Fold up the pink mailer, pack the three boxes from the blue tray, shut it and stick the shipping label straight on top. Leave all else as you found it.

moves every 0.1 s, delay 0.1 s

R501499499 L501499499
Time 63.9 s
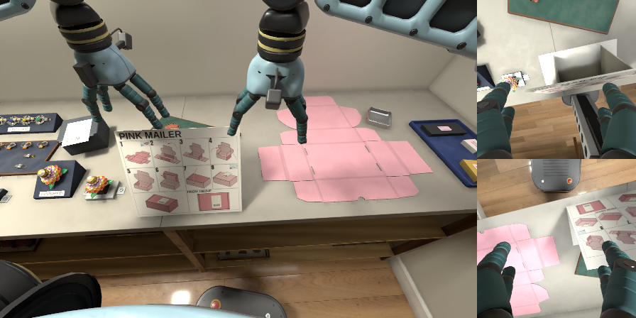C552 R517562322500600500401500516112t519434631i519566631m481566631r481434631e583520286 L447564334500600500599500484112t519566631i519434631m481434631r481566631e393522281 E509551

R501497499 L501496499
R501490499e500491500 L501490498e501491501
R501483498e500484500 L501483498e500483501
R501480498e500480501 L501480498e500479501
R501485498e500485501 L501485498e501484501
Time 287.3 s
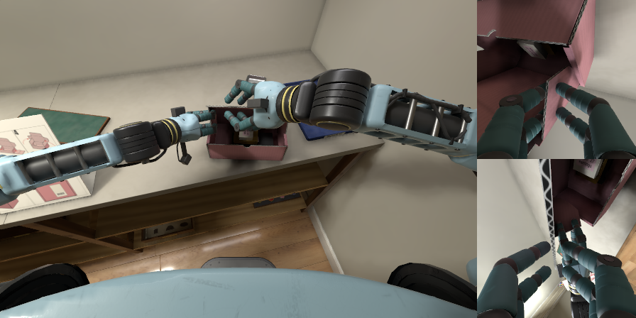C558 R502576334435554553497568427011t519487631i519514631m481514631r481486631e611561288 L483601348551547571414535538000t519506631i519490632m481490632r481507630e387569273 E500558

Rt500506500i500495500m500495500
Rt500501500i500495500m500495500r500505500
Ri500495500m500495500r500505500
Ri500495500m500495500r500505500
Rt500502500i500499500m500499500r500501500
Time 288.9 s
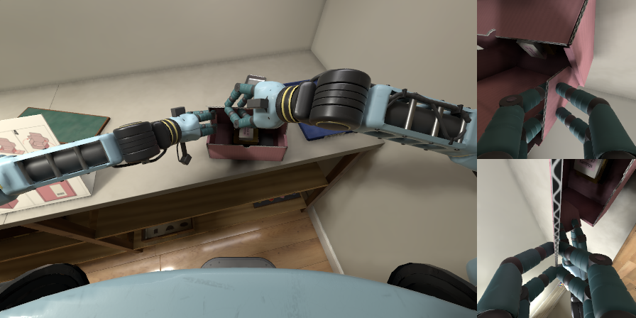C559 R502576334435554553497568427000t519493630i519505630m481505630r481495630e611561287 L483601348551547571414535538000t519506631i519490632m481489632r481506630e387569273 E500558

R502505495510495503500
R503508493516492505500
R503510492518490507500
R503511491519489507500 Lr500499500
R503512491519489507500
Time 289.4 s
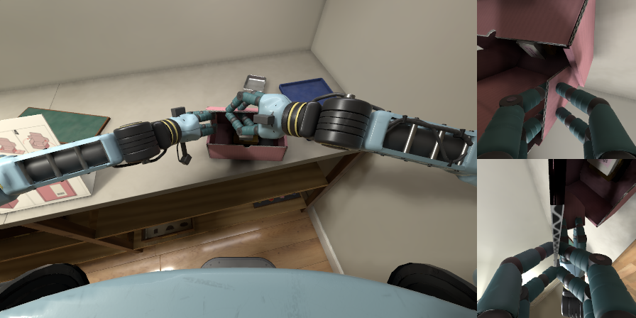C558 R502579332425537555499582443000t519493630i519505630m481505630r481495630e616565279 L483601348551548571414535538000t519506631i519490632m481489632r481506630e387569273 E500558

R503510492516492506500
R502506494509495504500
R501503497
hold
hold
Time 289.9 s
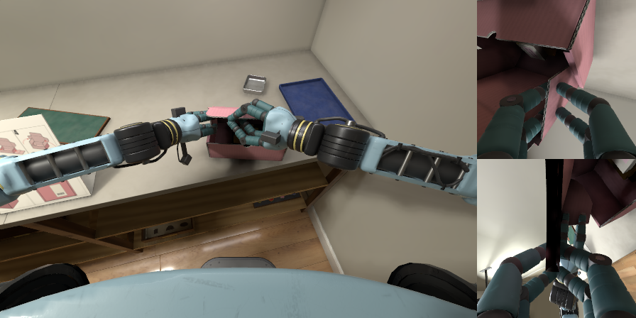C558 R503581330419525553498590456000t519493630i519505630m481505630r481495630e619569274 L483601348551547572414535538000t519507631i519490632m481489632r481506630e387569273 E500558

hold
Lt500497499i500507497m500506497
Lt500499500i500502499m500502499r500499500
Lt500501500i500499500m500499500r500501500
Lt500503500i500497500m500497500r500504500
Lt500505500i500495500m500496500r500506500
Lt500517499i500485499m500485499r500517500
Lt500529498i500476499m500470498r500527501
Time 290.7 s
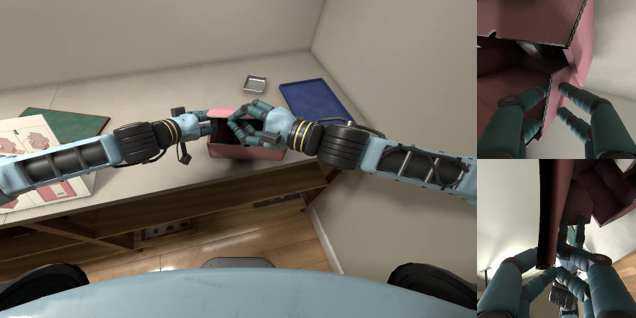C558 R503581330419525553498589455000t519493630i519505630m481505630r481495630e619569274 L483601348552547572415535538009t519512632i519486633m481485632r481511630e387569273 E500558

Lt500535497i500473498m500461495r500529500
Lt500520499m500465494r500521500
Lt500506501i500489499m500474494
hold
Lm500492498
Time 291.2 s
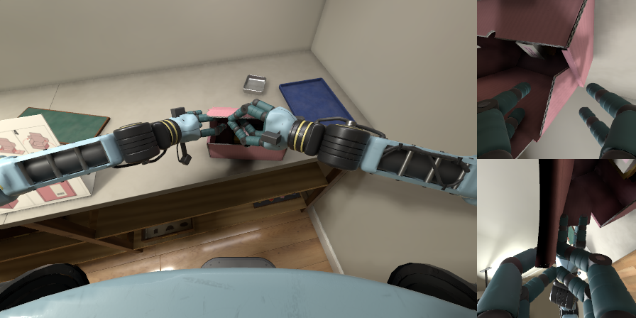C559 R503581330419525553498590455000t519492630i519505630m481505630r481495630e619569274 L483601348552547572415535539070t519544631i519458631m481444627r481541631e387569273 E500558

L500497497m500497500
L500492489500502500500m500501501
L499486481500503500500m500503502e493497489
L490485479m500505502e488494480
L481488483498503499500m500506502e485488475
